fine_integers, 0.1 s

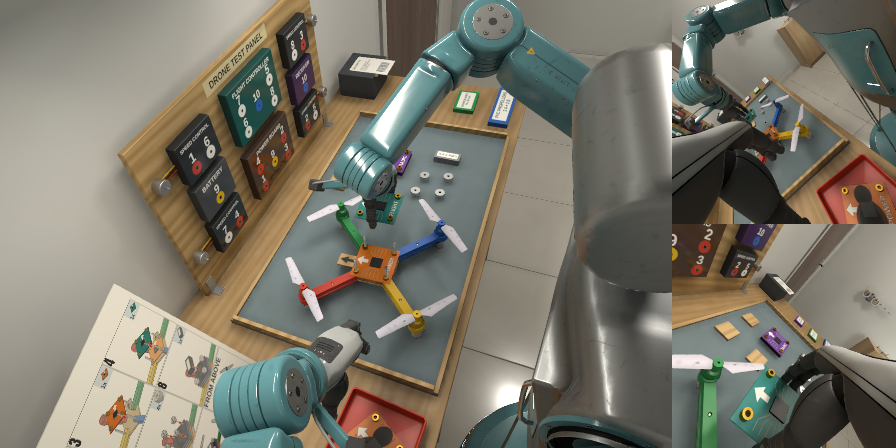R 514 -171 120, 0 -3 -100, 13 -99 3, 76, tips 15 1 124, 21 91 126, 4 92 126. L 395 194 182, 0 0 -100, -8 100 0, 96, tips 15 12 123, 21 -104 125, 4 -106 125. Base. Camera 234 378 778, 38 -54 -75, -88 -47 -11
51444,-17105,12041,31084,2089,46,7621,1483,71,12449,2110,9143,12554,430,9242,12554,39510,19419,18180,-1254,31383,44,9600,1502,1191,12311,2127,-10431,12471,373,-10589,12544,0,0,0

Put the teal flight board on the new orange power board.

49707,-11719,11825,31128,2239,20,6134,1593,762,12531,2094,8719,12598,437,9031,12549,39520,19428,18213,-1253,31377,25,9600,1515,1165,12324,2127,-10547,12445,380,-10537,12540,2,3,0
